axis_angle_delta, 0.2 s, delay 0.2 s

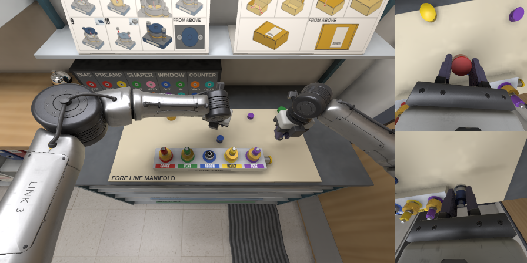R 519 -308 115, 1 0 -100, 0 -100 0, 21. L 585 -77 104, 38 -14 -91, -34 -94 0, 36. Base. Head 0 59. Camera 228 0 603, 52 0 -85, 0 -100 0

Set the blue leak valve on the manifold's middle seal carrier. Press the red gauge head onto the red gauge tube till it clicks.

right position: -2.2 9.5 2.4; rotation: 0.69 0.70 0.18 0.2; gripper: 0.0
left position: -5.3 8.0 2.3; rotation: 0.03 0.07 1.00 9.3; gripper: 0.0
base: 0.0 0.0 0.0
head: -0.1 0.0
